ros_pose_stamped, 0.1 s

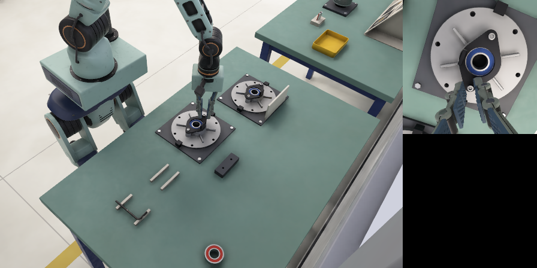R 351 186 924, 0 0 -100, -78 -62 0, 16. Camera 837 -452 1769, -39 51 -77, 75 66 5
pose: {position: {x: 0.3511, y: 0.1855, z: 0.9235}, orientation: {x: 0.901, y: -0.433, z: 0.002, w: 0.001}}
gripper: {position: 0.0158}

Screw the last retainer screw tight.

pose: {position: {x: 0.3510, y: 0.1855, z: 0.9225}, orientation: {x: 0.980, y: -0.201, z: 0.000, w: 0.002}}
